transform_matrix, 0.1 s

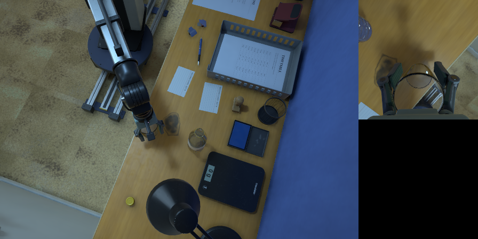R 745 351 804, 31 15 -94, 45 -89 0, 70. Base. Camera 982 476 1783, -30 -3 -95, -8 100 0
matrix: 0.840 0.449 0.305 0.745 0.422 -0.894 0.153 0.351 0.342 0.000 -0.940 0.804; gripper: 0.070
base: 0.000 0.000 0.000

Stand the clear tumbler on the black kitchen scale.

matrix: 0.840 0.449 0.305 0.745 0.422 -0.894 0.153 0.351 0.341 0.000 -0.940 0.823; gripper: 0.062
